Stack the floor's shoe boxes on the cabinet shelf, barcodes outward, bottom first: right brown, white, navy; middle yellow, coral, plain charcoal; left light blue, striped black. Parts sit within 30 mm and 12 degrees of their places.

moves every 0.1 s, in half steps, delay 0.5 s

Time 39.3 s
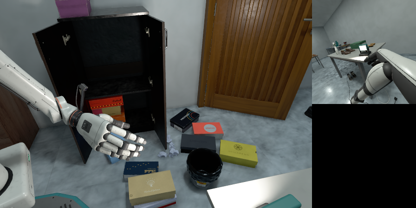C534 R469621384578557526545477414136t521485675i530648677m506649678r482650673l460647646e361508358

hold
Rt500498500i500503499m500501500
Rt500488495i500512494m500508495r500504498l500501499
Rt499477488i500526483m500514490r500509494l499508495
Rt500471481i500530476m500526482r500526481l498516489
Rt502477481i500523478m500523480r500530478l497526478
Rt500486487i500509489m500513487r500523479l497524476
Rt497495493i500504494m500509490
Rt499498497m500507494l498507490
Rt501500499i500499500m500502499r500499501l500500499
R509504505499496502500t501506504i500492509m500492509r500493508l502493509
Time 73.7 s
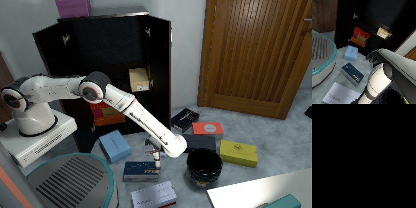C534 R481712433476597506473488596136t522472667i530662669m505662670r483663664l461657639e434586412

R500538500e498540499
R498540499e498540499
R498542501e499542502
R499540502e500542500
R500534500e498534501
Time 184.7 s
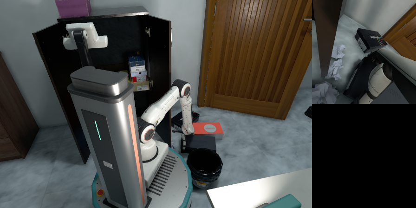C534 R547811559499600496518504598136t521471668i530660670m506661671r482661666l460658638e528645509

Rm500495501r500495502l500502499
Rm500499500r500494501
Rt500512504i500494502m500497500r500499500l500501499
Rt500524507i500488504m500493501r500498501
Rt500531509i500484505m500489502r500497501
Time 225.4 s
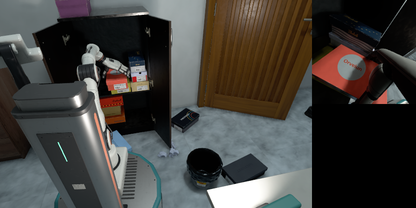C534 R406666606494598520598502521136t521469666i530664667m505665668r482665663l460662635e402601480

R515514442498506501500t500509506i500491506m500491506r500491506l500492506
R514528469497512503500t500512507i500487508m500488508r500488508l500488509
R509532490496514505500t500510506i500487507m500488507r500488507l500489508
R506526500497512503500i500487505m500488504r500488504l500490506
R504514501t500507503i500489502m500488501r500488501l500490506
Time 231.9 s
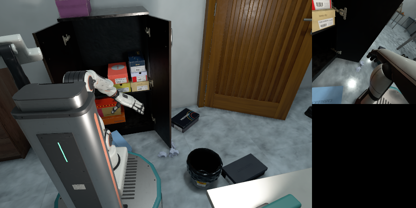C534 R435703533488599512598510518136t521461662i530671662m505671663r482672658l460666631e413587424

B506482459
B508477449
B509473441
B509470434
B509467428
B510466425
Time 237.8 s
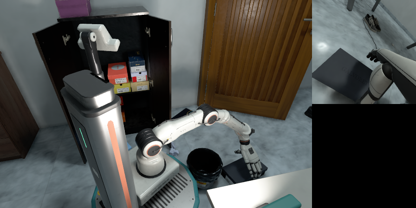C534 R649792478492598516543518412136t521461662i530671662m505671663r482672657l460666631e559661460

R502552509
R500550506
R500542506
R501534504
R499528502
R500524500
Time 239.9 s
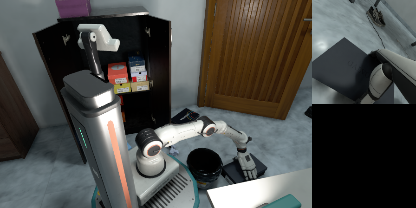C534 R649814480492598516542518411136t521466664i530662668m505662670r482663665l461660637e559684462

Rm500495503r500495503
Rm500495503r500495502
Rm500495502r500494501
Rt500501500i500498501m500499500r500500499l499499501
Rt500511505i500493503m500498500r500502500l499498501
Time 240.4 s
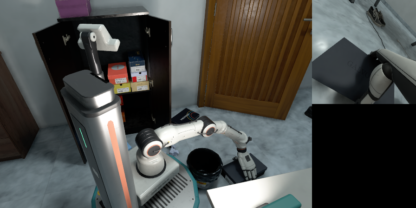C534 R649814480492598516542518411136t521465663i530661670m506655675r482654670l461660637e559684462

Rt500522508i499487504m500494500l499498501
Rt501528509i499484505m500490501l500499501
Rt501523507m500488502r500495501l500501500
Rt500519505m500485502r500493501
Ri500487504l500498501
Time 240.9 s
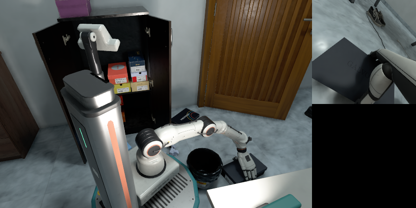C534 R649814480492598516542518411136t521465664i530660670m506650677r482649672l460659637e560684462

Rr500493502
Rt499518504r501494502l500492506
Rt498518504r500497501l500489508
Rt497518504r500495501l500491506
R498502499498504499500
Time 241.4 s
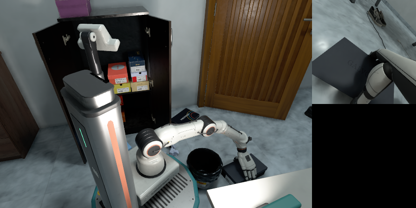C534 R649814481492598517543519412136t522476670i530655672m505652677r482650672l460658638e560683462

R498500499t495518503m501486501r501496501
R498494499
R500488500t492518503r501497501l500494504
R499482502
R500478500t489516503r500496501l501496503
R500476500
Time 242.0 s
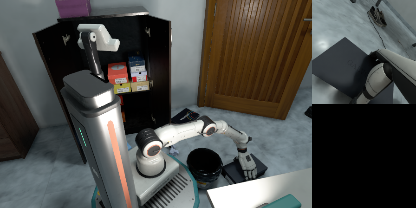C534 R649813480491598517543519412136t524474670i530653672m505650678r482649673l460654641e560683461

R500480500t489516502i502488504m500485501r500495501
R500484500
R500490500r500494501l501498501
hold
hold
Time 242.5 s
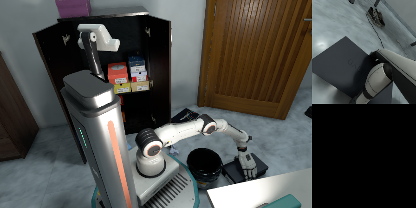C534 R649811480492598517542518411136t525475670i529654672m506651677r483649673l460652642e560680462

Rt491515503r500496501l500498501
hold
hold
R500476500
R500452500t494515503i501491503m499485502r500495501l499501500
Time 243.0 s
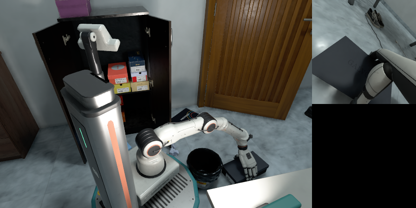C534 R649808480492598516542518411136t522474669i530653672m507650677r483649673l461652643e560677462

R502430501
R498422499
R502412501t497514502i501490503r500494502l500501499
R503410503500502500500
R506406508499506502500t498513502l500499501
R507402512498508501500t499513503r500492502
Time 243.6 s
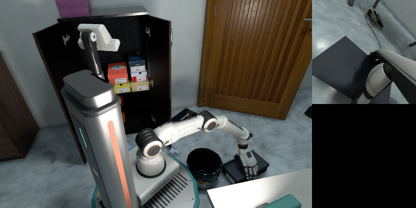C534 R649803480492598517542518411136t519474669i530652673m507650677r483649673l461651644e560672462

R504398516498508501500
R495396517499508502500l500495503
R487396515500506500500
R480396513500504500500
R473398513499504502500t497514503i500491503l500499500
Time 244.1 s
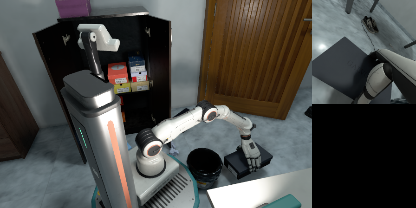C534 R650780481493598517540518410136t519475669i531652673m506650678r483649673l460652643e558654461

R469400512
R466400509499502502500l500501499
R462402508502504501500
R458402508
R455404505499502502500
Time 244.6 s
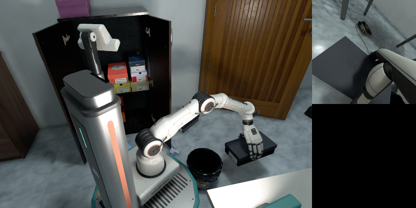C534 R648752485494598516534517408136t521474669i531652673m506650678r482648673l460649645e552639461

R451406502
R448408501499504502500
R444410500
R442414497499504502500
R439414494
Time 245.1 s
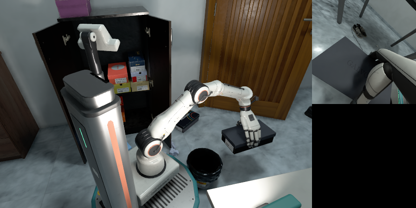C534 R638725488495598517531518407136t521474669i530652673m506650678r482648673l460649644e541621459

R435416493499502502500
R432418490499504502500
R430422490
R427424486499504502500
R425428486
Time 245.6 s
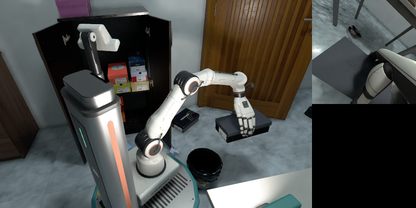C534 R624701488496598517528518406136t521474669i530652673m506650678r482648673l460649644e527606454

R421430485499504504500
R420434482
R420436480499502502500i501492503m499485502l500499501
R418440482499504502500
R414444481
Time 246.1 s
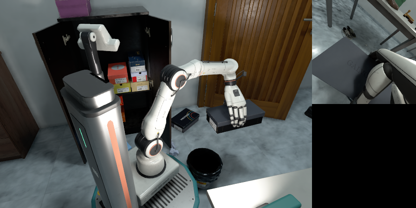C534 R605679486497598517525518405136t521474669i530652673m506650678r482648673l460649644e510594446

R413446478499502502500l500501500
R412450474499504502500
R410454473499504504500
R414460472499504504500l500498501
R419466472
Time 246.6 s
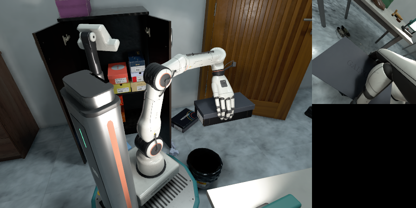C534 R583661481497598518522518404136t522474669i531653673m506650678r482648673l460649644e492588435

R430472475499502504500
R442478478499502504500
R457486483499502502500
R470492487499502502500
R483496493
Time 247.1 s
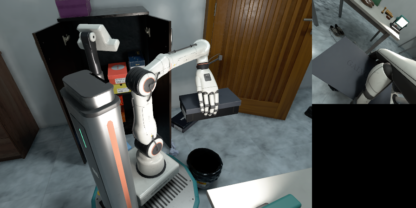C534 R559648474498598518518518403136t522474669i531653673m506650678r482648673l460650644e476586421

R494496498
hold
hold
hold
hold
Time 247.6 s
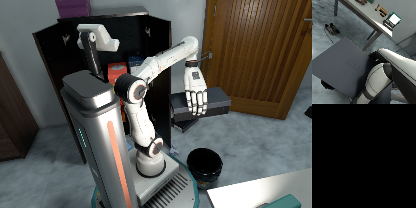C534 R544643469498598518516518403136t522474669i531653673m505650678r482648673l460649645e468588411

hold
R501502498
Ri500492503
hold
hold
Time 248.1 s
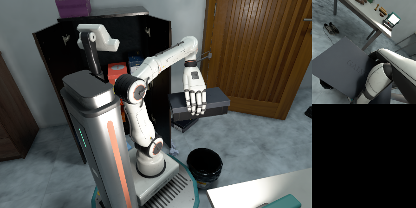C534 R543643469497598518516518403136t522474669i531653673m505650678r482648673l460649645e468588411

hold
R500498500 B500500502
Rl500498501 B500500504
B499500507
B499499509
B499499511
B499500513
B499500515
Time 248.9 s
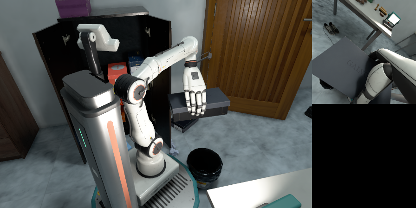C534 R543643469497598518516518403136t522474669i530654673m505650678r482648673l460649645e468588411

B499500516
B499500516
B499500517
B499500517
B499500516
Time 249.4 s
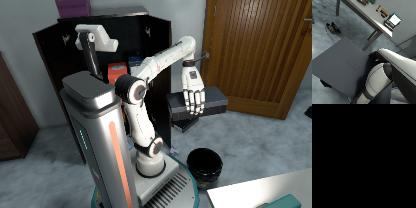C534 R541643471496598518520518404136t522474669i530654673m505650678r482648673l460648645e468588411

B499500515
B499500514
B499500513
B499499511
B499499509
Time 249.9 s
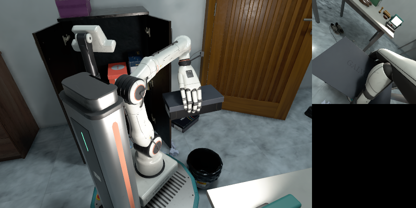C534 R537643475495598517526518405136t522474669i530654673m505650678r482648673l460648645e467588410

B500500507
B500500504
hold
Ri499491502m501485501r501494501l500498501 B500500501
B500500503
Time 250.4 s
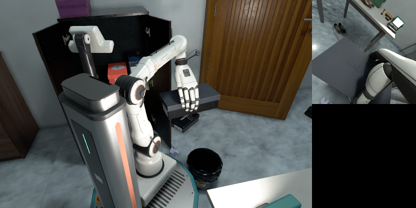C534 R533643478494598517531518407136t522474669i530654673m505650678r482648673l460648645e467588410

B499500506
Rt496514503i500494503r501495501 B499500509
B499500511
B499500513
B499500514
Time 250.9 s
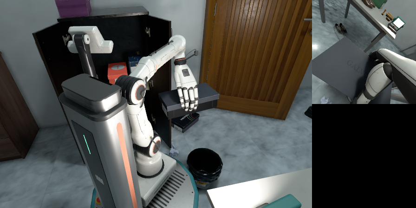C534 R532643479494598517532518407136t522474669i530653673m506650678r482648673l460647645e467588410

B499500515
B499500516
B499500517
Rt495514503i501491503r501496501 B499500517
B499500516
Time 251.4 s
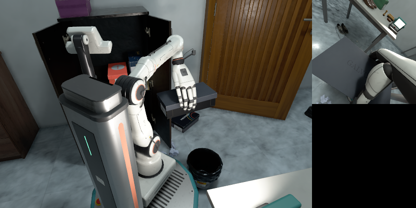C534 R530643481493598517535518408136t522474669i530654673m506649678r482648673l460647645e467588409

B499500515
B499500513
B499499512
B499499510
B499500508
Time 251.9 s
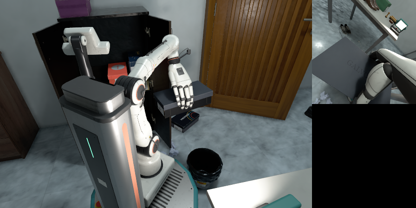C534 R525643484492598516541518411136t522474669i530654673m506649678r482648673l460647645e467588409

B500500505
B500500503
Ri500492502m499486502r501495501l501498501
B500500503
B500500505
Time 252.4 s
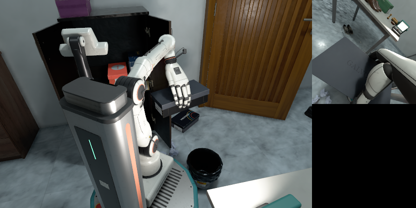C534 R521643486492598516545518413136t522474669i530654673m506649678r483648673l460647645e467588408

B499500508
B499500510
B499500512
Rm500485501l500497502 B499500513
B499500515
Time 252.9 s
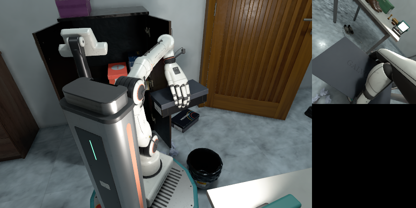C534 R520643487491598516546518413136t522474669i530653673m506650678r483648673l461647645e467588408

B499500516
B499500516
B499500516
B499500517
B499500516
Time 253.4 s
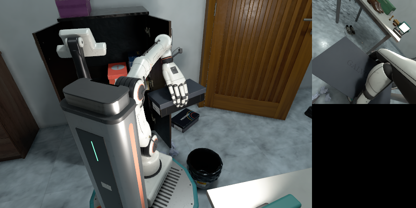C534 R517643488491598516550518415136t522474669i530653673m506650678r483648673l461647645e467588408

B499499514
B499499513
B499500511
B499500509
B499500506
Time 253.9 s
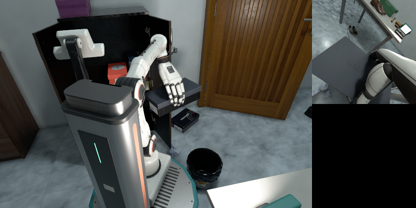C534 R512643491490598515555518418136t522474669i530652673m506650678r483648673l460647646e467588407

B500500504
hold
B500500502
B499500504
B499500506
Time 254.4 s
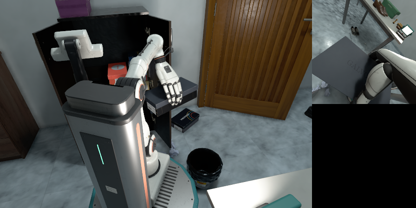C534 R508643492489598514559518421136t522474669i530652673m506650678r483648673l460647646e467588407

B500500509
B500500511
B499500513
B498500514
B499500516
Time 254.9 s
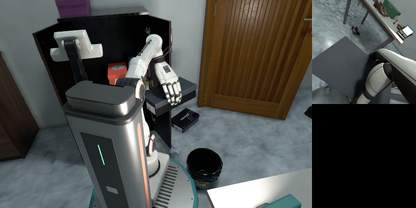C534 R507643493489598514560518422136t522474669i530652673m506650678r483648673l460647646e467588407

B499500516
B499499517
B499499516
B499500516
B499500515
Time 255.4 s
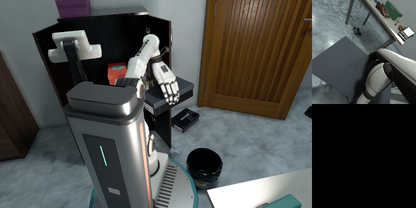C534 R503643494488598514563518425136t522474669i530652673m506650678r483648673l460647646e467588406

B499500513
B499500511
B499500510
B499500508
B500500505
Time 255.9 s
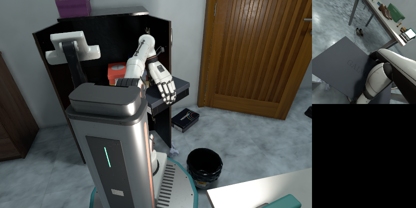C534 R498643496487598513568518429136t522474669i530652673m506650678r483648673l460647646e467588406

hold
B500500503
Ri502494502r500495501 B499500506
B499500510
B499500511
